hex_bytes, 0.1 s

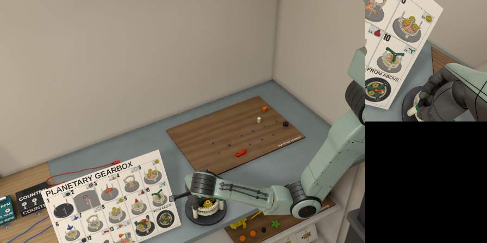R -46 1169 956, -1 100 1, -12 -1 99, 15, tips 19 38 149, 31 73 150, 8 72 150, -13 52 67. Base. Camera 1271, -5 64 77, 100 8 0

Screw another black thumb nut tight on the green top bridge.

800800800800800800D9180080080080080F80280080C804800800800800800800
